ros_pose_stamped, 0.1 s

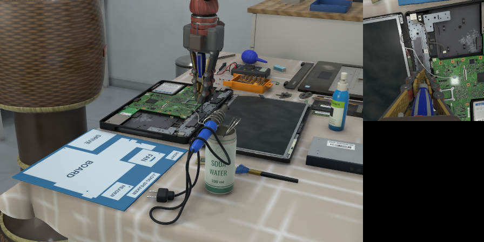R 495 -349 70, 0 0 -100, -86 50 0, 11. Base. Camera 416 -1443 457, 2 92 -39, 100 -2 1
pose: {position: {x: 0.4954, y: -0.3491, z: 0.0702}, orientation: {x: 0.499, y: -0.867, z: -0.001, w: 0.001}}
gripper: {position: 0.0106}
base: {forward: 0.0000, left: 0.0000, turn_left: 0.000}

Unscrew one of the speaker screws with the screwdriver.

pose: {position: {x: 0.4953, y: -0.3490, z: 0.0693}, orientation: {x: 0.709, y: -0.705, z: -0.002, w: 0.001}}
gripper: {position: 0.0014}
base: {forward: 0.0000, left: -0.0001, turn_left: 0.000}
